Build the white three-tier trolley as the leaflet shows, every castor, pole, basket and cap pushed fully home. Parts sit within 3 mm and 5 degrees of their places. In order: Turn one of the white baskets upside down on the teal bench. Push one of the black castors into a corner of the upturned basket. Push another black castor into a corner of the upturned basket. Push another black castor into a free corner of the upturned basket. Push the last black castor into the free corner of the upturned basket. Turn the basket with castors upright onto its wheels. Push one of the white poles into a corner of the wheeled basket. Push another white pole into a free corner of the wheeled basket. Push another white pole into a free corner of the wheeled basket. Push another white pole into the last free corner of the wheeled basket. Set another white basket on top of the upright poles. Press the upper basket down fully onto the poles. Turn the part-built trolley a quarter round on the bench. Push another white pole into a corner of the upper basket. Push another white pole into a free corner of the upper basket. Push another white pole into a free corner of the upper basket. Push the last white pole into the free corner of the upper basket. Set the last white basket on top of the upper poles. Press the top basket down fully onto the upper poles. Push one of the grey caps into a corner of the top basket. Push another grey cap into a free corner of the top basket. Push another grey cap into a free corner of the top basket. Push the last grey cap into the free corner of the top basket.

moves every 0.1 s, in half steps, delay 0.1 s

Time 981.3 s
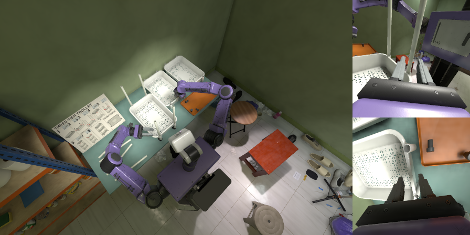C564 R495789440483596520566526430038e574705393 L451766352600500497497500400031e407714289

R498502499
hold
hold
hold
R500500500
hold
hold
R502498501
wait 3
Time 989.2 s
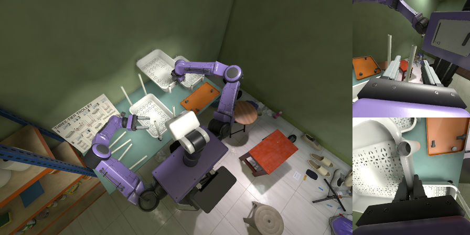C564 R492741444482596519566526430016e572664393 L451726353600500498498500400070e407674289

R527412455525504493500 L467520526501468478500
R526402445532504489500e537446448 L460522528500462473500
R523400433538504488500e530442443 L455522529499458470500
R516400426539504486500e529456452 L452522530499458470500
R509404418536504487500e524474466 L451522531499456470500
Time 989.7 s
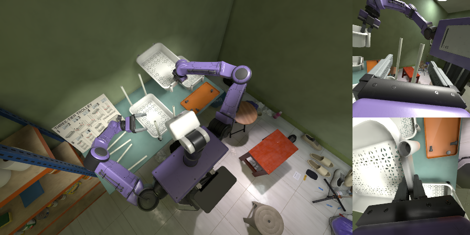C564 R497726436487593533566533433016e579656386 L445730358598486516516499401094e403681287

R501408412532504489500e518490481 L451522531499456470500
R491414405525502493500e509498491 L448522532499456470500
R483418400518502495500e498500499 L445522530499456470500
R473424393508500499500e488500506 L442522530499456470500
R466430388500498503500e477498508 L440522529499456470500
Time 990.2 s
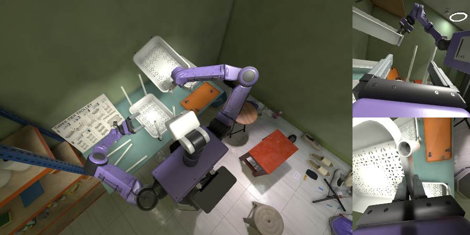C564 R497710419495586550567541438016e582652381 L435734364585468542542493410094e399691283

R458436382490498508500e472500515 L438522529500456468500
R452444378480496511500e465502519 L438522529500456468500
R447452374471496514500e458504522 L436522528500456468500
R442460371464494516500e457498516 L437524527499456470500
R438470373461494517500e455488508 L438524525499458470500
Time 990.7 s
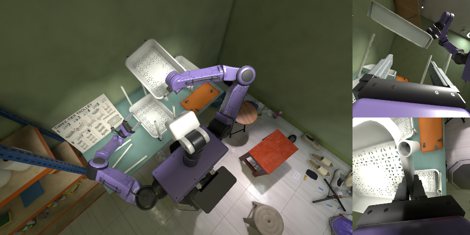C564 R489698398492589544566538435016e577652383 L424738369562454563563482424094e396701279

R436478376463494518500e456482500 L439524523500460473500
R441490390470496515500 L447520524500466476500
R446502406479496512500 L453518521501470478500
R456514427487498508500 L463514521498474482500
R465524446 L473512518499478484500
